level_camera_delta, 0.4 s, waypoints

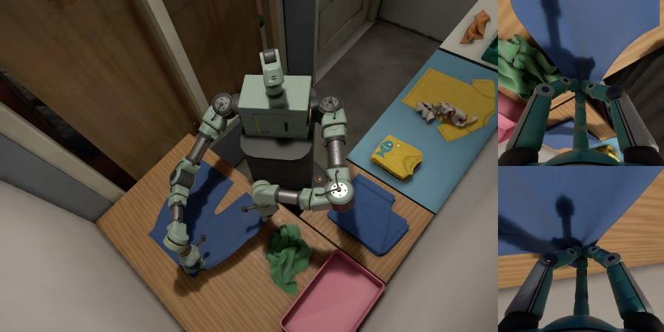R -440 1324 213, 8 96 -27, 36 -28 -89, 0, tips 0 -7 147, 6 6 147, -7 6 144. L -121 1282 425, 0 100 0, -67 0 74, 2, tips 0 8 146, 10 -3 144, -7 -5 147. Base. Camera 2204, -14 88 45, 99 16 0

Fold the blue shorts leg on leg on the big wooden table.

R506495495496500498535t500528480i467479469m528482476 L505490494499500500527t500474481i471514477m532519470 B500500500
